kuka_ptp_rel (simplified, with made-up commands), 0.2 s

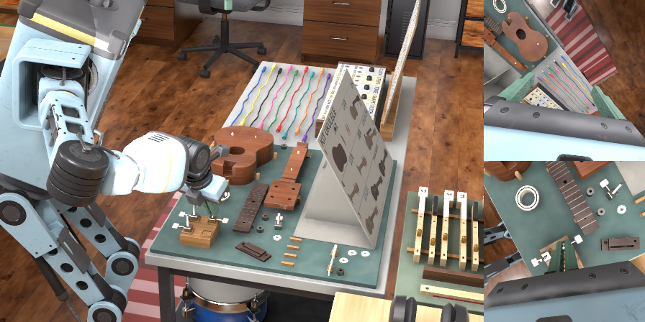R joints 106 77 -105 133 -106 50 -3, 379 -255 876, 21 37 -91, 88 -48 1, 4. L joints 151 58 -90 114 123 -110 87, 365 282 1210, 0 0 -100, -42 91 0, 110. Torso joints 437. Base. Camera 494 -1782 1878, -3 87 -49, 100 4 1

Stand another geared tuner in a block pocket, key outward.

R: PTP_REL {A1 0.01, A2 -0.07, A3 0.02, A4 -0.02, A5 0.00, A6 0.04, A7 0.06}
R: GRIP(0.0)
L: PTP_REL {A1 -0.02, A2 0.03, A3 -0.01, A4 -0.05, A5 -0.04, A6 -0.01, A7 -0.08}
